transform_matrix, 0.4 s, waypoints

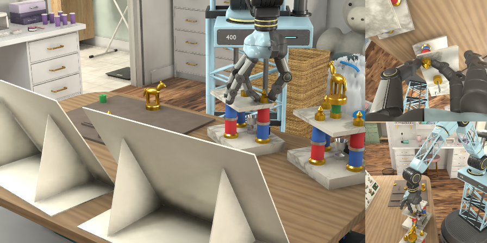R 755 50 168, 0 1 -100, 17 -98 -1, 22, tips 0 -23 176, 30 98 175, 0 22 178, -30 95 176. Camera 2351 1 659, -94 -10 -34, -10 99 -2
matrix: 0.985 0.174 0.004 0.755 0.174 -0.985 0.006 0.050 0.005 -0.005 -1.000 0.168; gripper: 0.022; thumb: 0.000 -0.023 0.176; index: 0.030 0.098 0.175; middle: 0.000 0.022 0.178; ring: -0.030 0.095 0.176

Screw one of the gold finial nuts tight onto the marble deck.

matrix: 0.759 0.651 0.000 0.753 0.651 -0.759 -0.002 0.049 -0.001 0.002 -1.000 0.169; gripper: 0.029; thumb: 0.000 -0.028 0.176; index: 0.030 0.100 0.174; middle: 0.000 0.026 0.178; ring: -0.030 0.097 0.175
